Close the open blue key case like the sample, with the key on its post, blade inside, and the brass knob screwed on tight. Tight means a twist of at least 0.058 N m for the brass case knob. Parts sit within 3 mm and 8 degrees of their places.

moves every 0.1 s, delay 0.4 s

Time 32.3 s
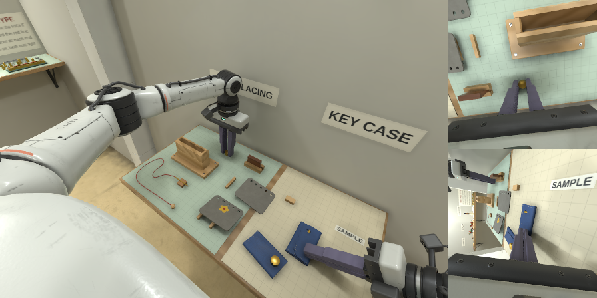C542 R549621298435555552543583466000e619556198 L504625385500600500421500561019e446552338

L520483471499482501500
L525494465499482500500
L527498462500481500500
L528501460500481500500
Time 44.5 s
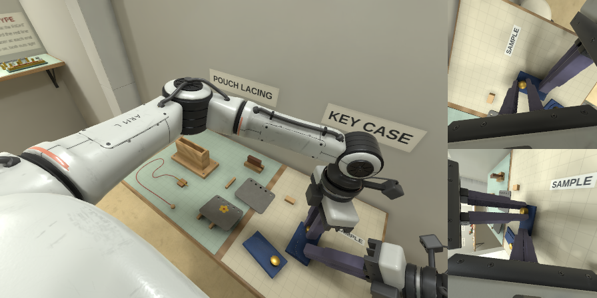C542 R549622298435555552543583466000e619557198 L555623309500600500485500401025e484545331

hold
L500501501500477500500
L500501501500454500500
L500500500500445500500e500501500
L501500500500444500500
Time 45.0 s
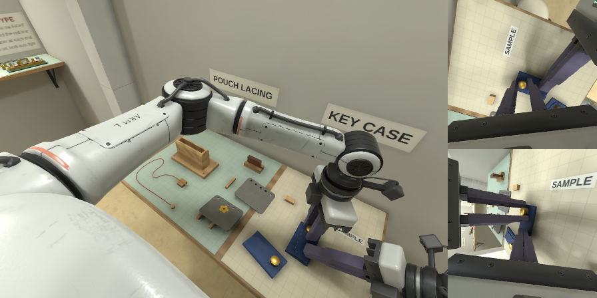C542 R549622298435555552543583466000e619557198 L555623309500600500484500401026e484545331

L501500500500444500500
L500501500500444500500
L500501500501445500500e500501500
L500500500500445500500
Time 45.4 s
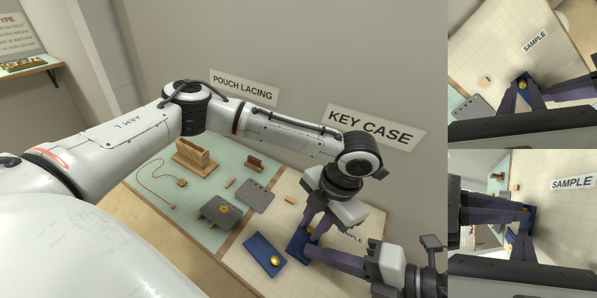C542 R549622298435555552543583466000e619557198 L555623310500600500547500412026e483546331

L500499500500444500500
L500500501500444501500
L501500500500445500500e501502499
L500501500500445500500
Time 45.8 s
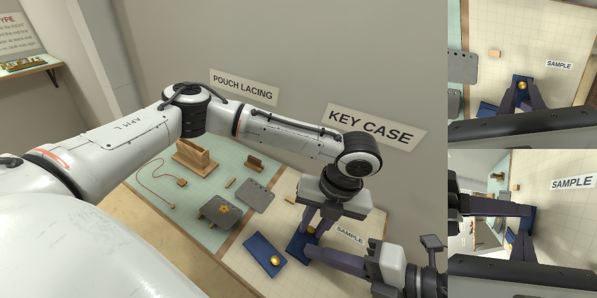C542 R549621298435555552543583466000e619556198 L555623310500600500597500475026e483547331

L499501500500444500500
L500501500500444500500e498504500
L501500500500444500500
L500500500500445500500
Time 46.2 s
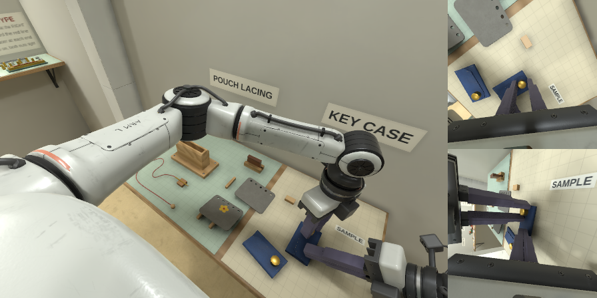C542 R549621298435555552543583466000e619557198 L555622310500600500583500555026e483549330

L500500500499445500500e498504500
L500500501499444500500
L500500501500444500500
L500501500500445500500
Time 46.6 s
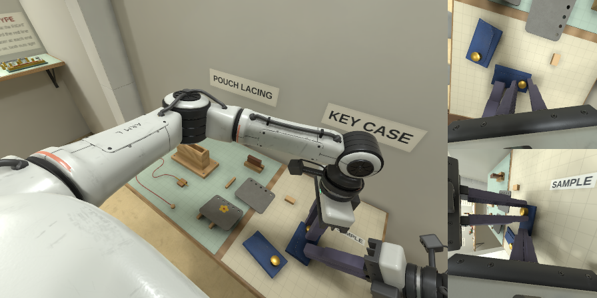C542 R549621298435555552543583466000e619557198 L555623310500600500515500599026e483550330

L500500500500445500500e500504499
L500500500500444500500
L501500500500444500500
L500501500500448500495e500505499
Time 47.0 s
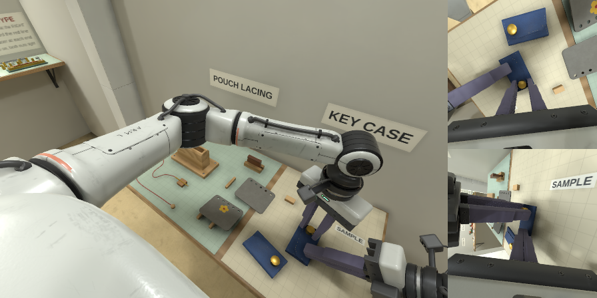C542 R549621298435555552543583466000e619556198 L555623310500600500437500577026e483553330

L500501500500469500500
hold
L500500500500500500500
L500500500500506500500
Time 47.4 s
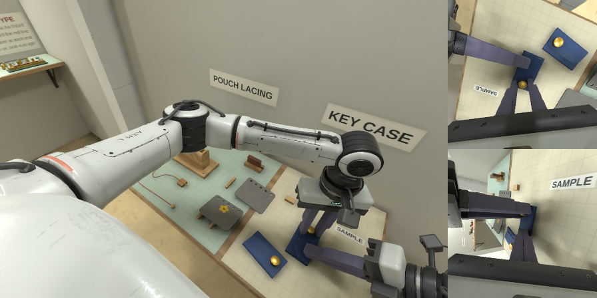C542 R549621298435555552543583466000e619557198 L555623310500600500400500506026e483556329

L500500500500525500500
L500500500500544500500
L500500501500553500495
L500500501500555500500e502493501
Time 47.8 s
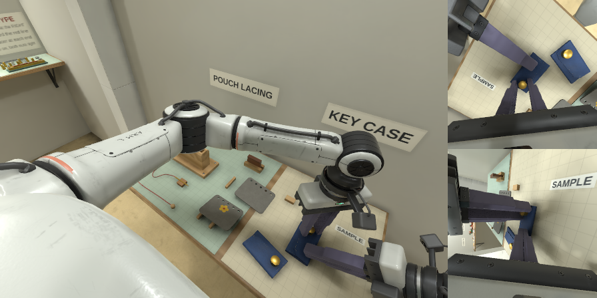C542 R549621298435555552543583466000e619556198 L555623309500600500401500489026e483556329

L500500501500555500495
L500500500500555500500
L500500500500555500500e502493501
L500500500500555500500
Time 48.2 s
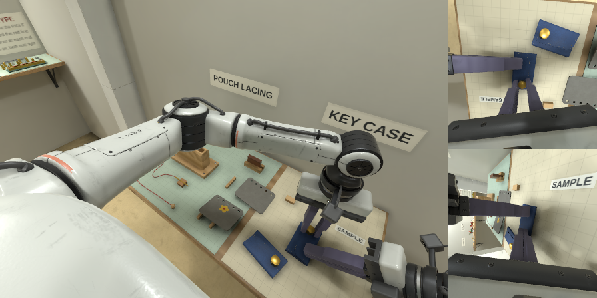C542 R549621298435555552543583466000e619556198 L555622309500600500414500552019e482555330

L500500500500556500500
L500500500500556500500
L500500500501555500500e503493500
L500500500501555500500
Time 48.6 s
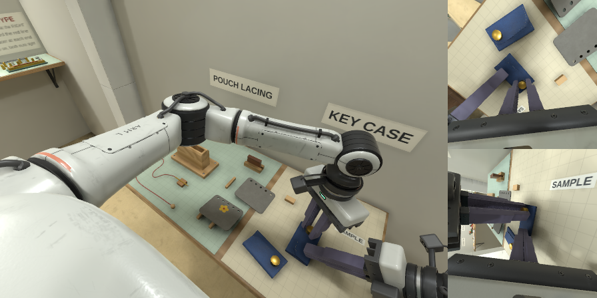C542 R549621298435555552543584466000e619556198 L555622310500600500480500598019e482552330

L500500500500555500500
L500500500500555500500
L500500500500555500500e502496500
L500500500500555500500
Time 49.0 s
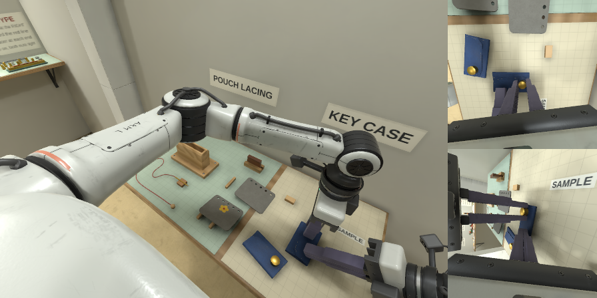C542 R549621298435555552543583466000e619557198 L555623310500600500559500581019e483550330

L500500500500555500500
L500500500500555500500e502495500
L500500500500555500500
L500500500500556500500
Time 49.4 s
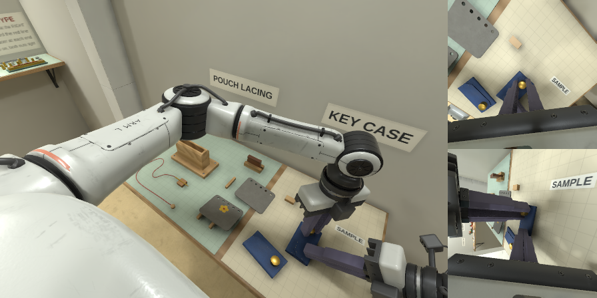C542 R549621298435555552543584466000e619557198 L555623310500600500599500511019e483548330

L500500500500556500500
L500500500500555500500e502494500
L500500500500555500500
L500500500500551500510
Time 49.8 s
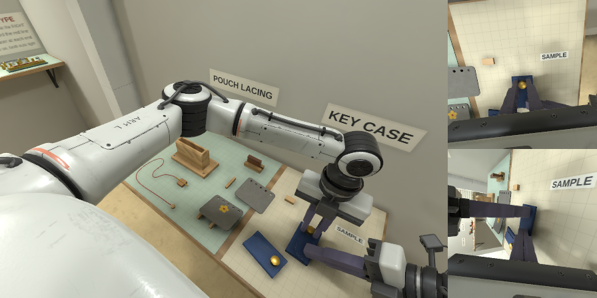C542 R549621298435555552543584466000e619557198 L555623310500600500576500435019e483546331

L500500500500532500507
L500500500500512500500
hold
hold
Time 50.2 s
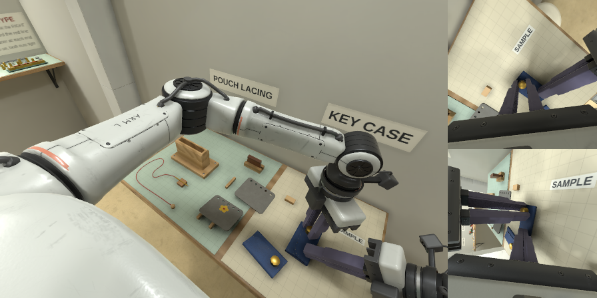C542 R549621298435555552543584466000e619557198 L555623310500600500503500400019e484545331

hold
hold
hold
L500501501500477500500
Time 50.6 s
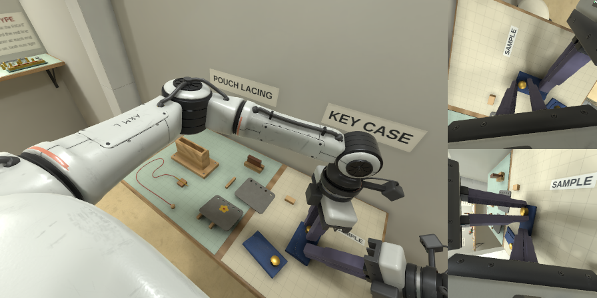C542 R549621298435555552543583466000e619557198 L555623309500600500484500401026e484545331

L500501501500454500500
L500500500500445500500e500500500
L500500500500445500500
L501500500500445500500
L501500500500445500500
L500500500500445500500e499502500
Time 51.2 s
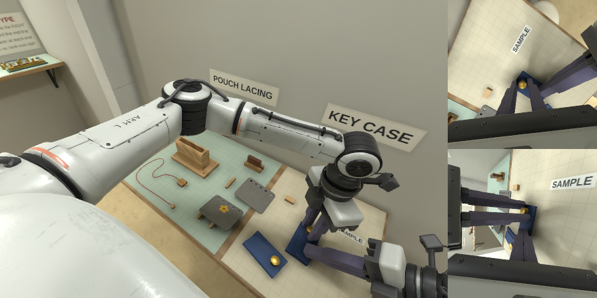C542 R549621298435555552543584466000e619557198 L555623310500600500517500402026e483546331

L499501500500445500500
L500500500500445500500
L500500500500445500500e500501500
L501500500500445500500
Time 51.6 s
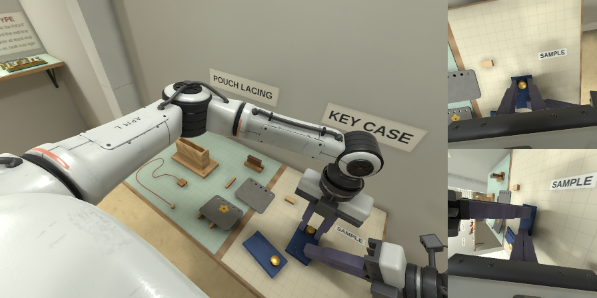C542 R549621298435555552543584466000e619556198 L555623310500600500584500446026e484547330

L500501500500445500500
L500501500500445500500
L500500501500445500500
L501500501500445500500e499501500
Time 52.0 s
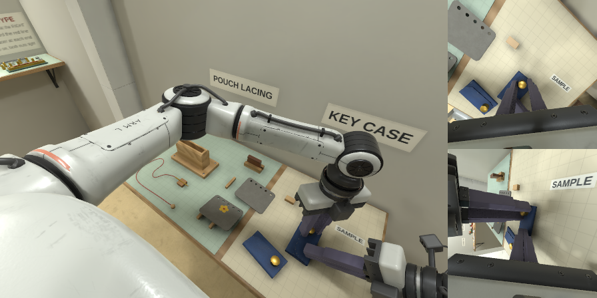C542 R549621298435555552543584466000e619557198 L555623310500600500597500526026e483548330

L500501500500445500500
L500500500500445500500
L500500500500445500500
L500500500499445500500
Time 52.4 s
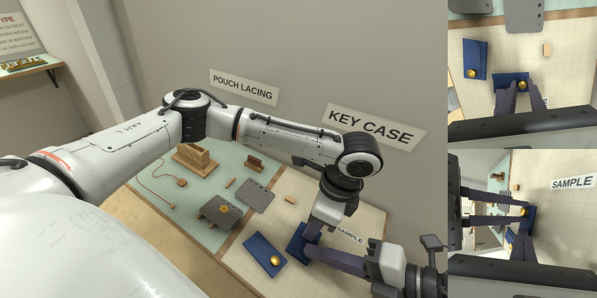C542 R549621298435555552543583466000e619557198 L555623310500600500547500588026e483550330

L500500500500445500500e498503500
L500501500500445500500
L500500500500449500495
L500500500500468500500
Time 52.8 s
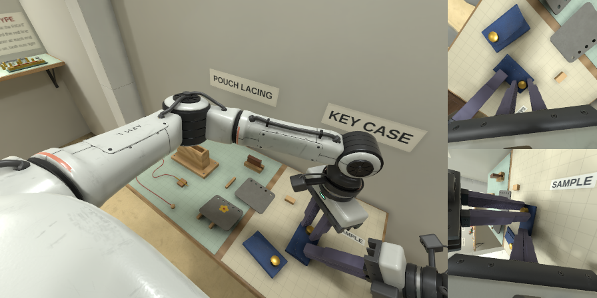C542 R549621298435555552543583466000e619557198 L555623310500600500467500594026e483552330

L501500500500490500500
L500501500500501500500
L500501500500506500495
L500500501500524500500
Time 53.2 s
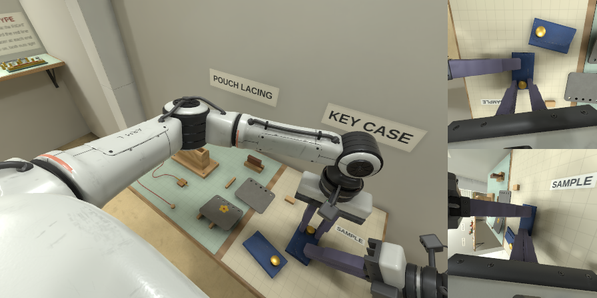C542 R549621298435555552543584466000e619557198 L555623310500600500409500541026e483554329

L500500500500544500500e499493502
L500500500500553500500
L500500500500555500495
L500500500500555500500
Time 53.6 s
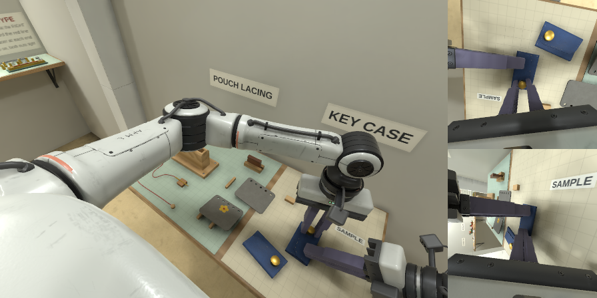C542 R549621298435555552543583466000e619557198 L555623310500600500407500536019e483555329

L500500500500555500500e501493501
L500500500500555500500
L500500500500554500500
L500500500500554500500
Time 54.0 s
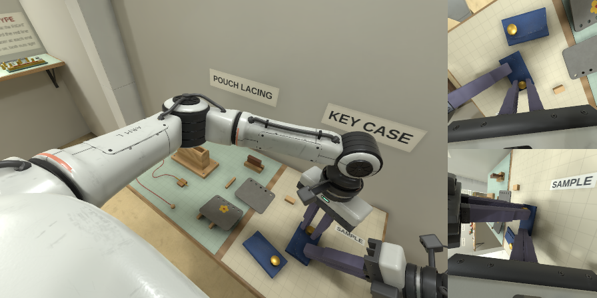C542 R549621298435555552543584466000e619557198 L555623310500600500454500589019e483552330

L500500500500555500500
L500500500500555500500e501493501
L500500500500555500500
L500500500501555500500
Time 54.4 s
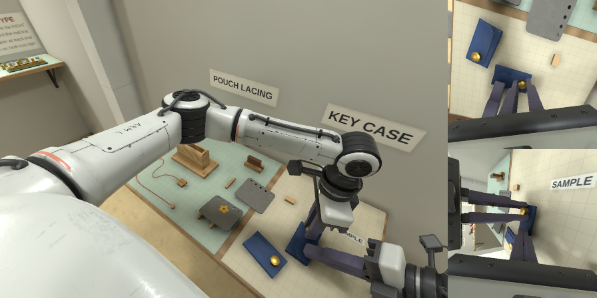C542 R549622298435555552543584466000e619557198 L555623310500600500534500594019e483550330

L500500500500555500500
L500500500500555500500e502495500
L500500500500554500500
L500500500500554500500
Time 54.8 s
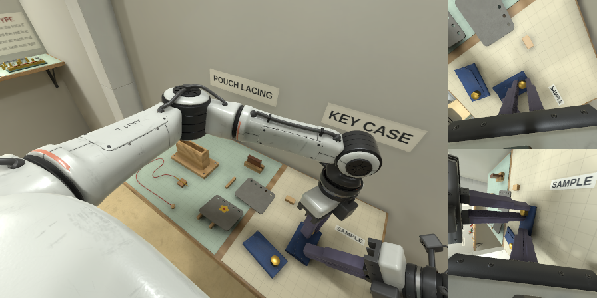C542 R549621298435555552543584466000e619557198 L555623310500600500592500539019e483548331

L500500500500555500500
L500500500500555500500e499495501
L500500500500555500500
L501500501500555500500
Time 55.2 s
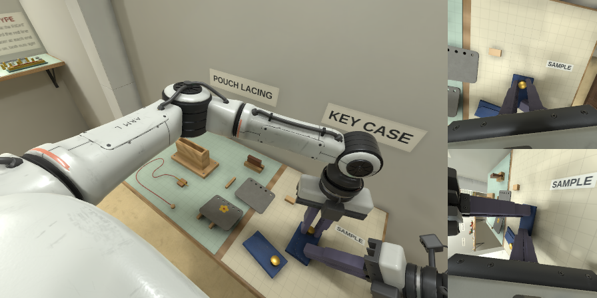C542 R549621298435555552543584466000e619557198 L555623310500600500591500459019e483547331

L501500501500551500510
L500500500500532500506
L500500500500512500500
hold
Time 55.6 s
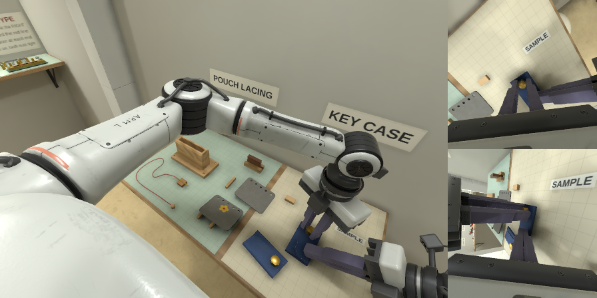C542 R549621298435555552543584466000e619556198 L555623309500600500532500405020e484545331

hold
hold
hold
hold
